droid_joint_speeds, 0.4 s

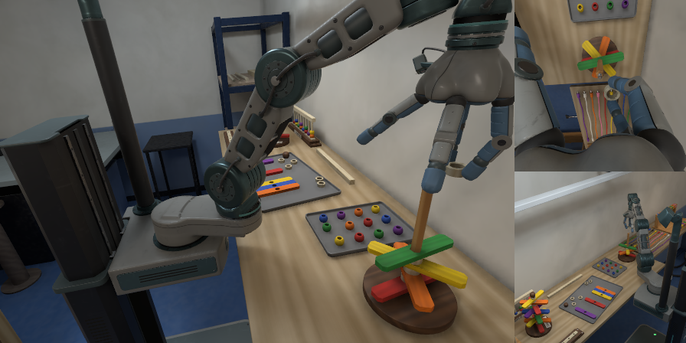R joints 20 19 25 45 0 110 10, 521 -313 315, 0 1 -100, 64 -77 -1, 139, tips 0 -126 136, 32 0 163, 0 32 163, -126 0 136. Torso joints 589. Base. Camera 178 -643 498, 14 90 -42, 98 -19 -8

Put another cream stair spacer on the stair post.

[0.04, -0.02, 0.06, -0.07, 0.00, 0.02, -0.02, 0.15, 0.000, 0.000, 0.000, 0.000, 0.000, 0.000, 0.000, 0.000, 0.000, 0.000, 0.000, 0.000, 0.000, 0.000, 0.000, 0.000]
